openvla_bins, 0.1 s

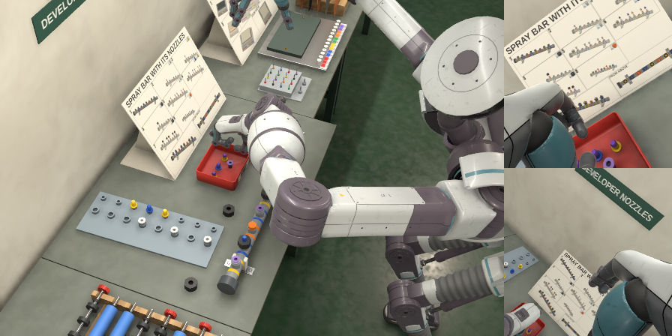R 28 -387 1581, -4 68 73, -99 -10 4, 119, tips 21 -14 152, 30 130 154, 6 130 155. L -69 -58 1827, -11 66 75, 93 33 -15, 11, tips 24 -36 133, 26 -80 136, 9 -54 92. Base. Camera 1398, 4 -68 -73

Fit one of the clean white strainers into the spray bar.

128 128 128 128 128 128 255 128 128 128 128 128 128 128 128 128 126 128 112 128 128 128 25 128 128 128 128 128 128 128 128 128 128 128 128
